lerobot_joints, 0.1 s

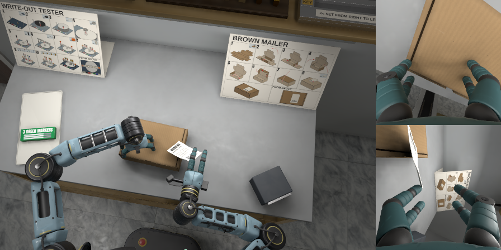R joints 49 42 -64 143 -1 -100 72, 479 -123 995, 92 -4 -38, 38 -2 92, 59, tips 19 -39 131, 19 37 131, -19 37 131, -19 -36 131. L joints 94 31 -93 90 -87 94 -6, 496 124 916, -3 8 -100, 43 -90 -9, 103, tips 19 61 130, 19 -58 131, -19 -58 131, -19 59 131. Torso joints 631. Base. Camera 194 -157 2165, 33 8 -94, 18 -98 -2
{"right_j1.pos": 48.9, "right_j2.pos": 42.1, "right_j3.pos": -63.9, "right_j4.pos": 142.6, "right_j5.pos": -1.5, "right_j6.pos": -99.5, "right_j7.pos": 71.7, "right_grip.pos": 53, "right_thumb_x.pos": 18.7, "right_thumb_y.pos": -38.7, "right_thumb_z.pos": 131.1, "right_index_x.pos": 18.6, "right_index_y.pos": 36.9, "right_index_z.pos": 131.2, "right_middle_x.pos": -18.6, "right_middle_y.pos": 36.7, "right_middle_z.pos": 131.0, "right_ring_x.pos": -18.6, "right_ring_y.pos": -36.1, "right_ring_z.pos": 130.6, "left_j1.pos": 94.3, "left_j2.pos": 31.0, "left_j3.pos": -92.7, "left_j4.pos": 90.1, "left_j5.pos": -87.5, "left_j6.pos": 94.3, "left_j7.pos": -5.6, "left_grip.pos": 92, "left_thumb_x.pos": 19.1, "left_thumb_y.pos": 61.0, "left_thumb_z.pos": 130.3, "left_index_x.pos": 18.6, "left_index_y.pos": -57.9, "left_index_z.pos": 131.1, "left_middle_x.pos": -18.6, "left_middle_y.pos": -58.0, "left_middle_z.pos": 131.0, "left_ring_x.pos": -18.6, "left_ring_y.pos": 59.1, "left_ring_z.pos": 130.8, "t1.pos": 631.0, "forward.pos": 0.0, "left.pos": 0.0, "turn_left.pos": 0.0}

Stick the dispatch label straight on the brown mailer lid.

{"right_j1.pos": 48.8, "right_j2.pos": 43.0, "right_j3.pos": -63.5, "right_j4.pos": 142.7, "right_j5.pos": -1.3, "right_j6.pos": -99.0, "right_j7.pos": 71.7, "right_grip.pos": 53, "right_thumb_x.pos": 18.7, "right_thumb_y.pos": -38.8, "right_thumb_z.pos": 131.0, "right_index_x.pos": 18.6, "right_index_y.pos": 37.3, "right_index_z.pos": 131.2, "right_middle_x.pos": -18.6, "right_middle_y.pos": 36.4, "right_middle_z.pos": 131.1, "right_ring_x.pos": -18.6, "right_ring_y.pos": -36.6, "right_ring_z.pos": 130.6, "left_j1.pos": 94.0, "left_j2.pos": 30.3, "left_j3.pos": -93.1, "left_j4.pos": 89.3, "left_j5.pos": -87.3, "left_j6.pos": 94.8, "left_j7.pos": -6.0, "left_grip.pos": 91, "left_thumb_x.pos": 18.2, "left_thumb_y.pos": 59.5, "left_thumb_z.pos": 130.8, "left_index_x.pos": 18.6, "left_index_y.pos": -59.0, "left_index_z.pos": 130.8, "left_middle_x.pos": -18.6, "left_middle_y.pos": -58.8, "left_middle_z.pos": 130.6, "left_ring_x.pos": -18.6, "left_ring_y.pos": 59.4, "left_ring_z.pos": 130.4, "t1.pos": 630.7, "forward.pos": 0.1, "left.pos": 0.0, "turn_left.pos": 0.0}
